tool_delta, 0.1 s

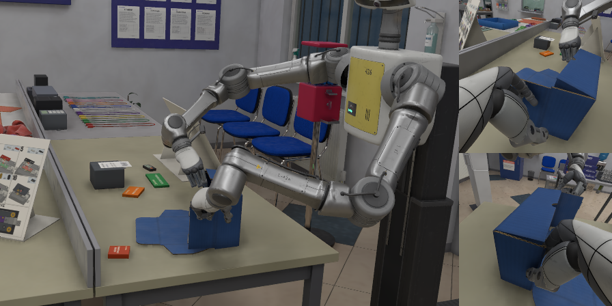R -47 570 1746, 41 91 7, 18 -1 -98, 0, tips 17 41 133, 17 60 134, 7 49 67, -12 47 59. L -2 549 1453, 33 76 56, 85 2 -53, 27, tips 14 -21 134, 17 -80 136, 6 -47 80, -11 -43 72. Base. Camera 667, 1 25 97, 100 -5 0

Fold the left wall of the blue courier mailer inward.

R505500500498499501500t502517494i502486494m500500500r500499500 L503503501503500503501t500499500i500499500m500500500r500499500 B500500500
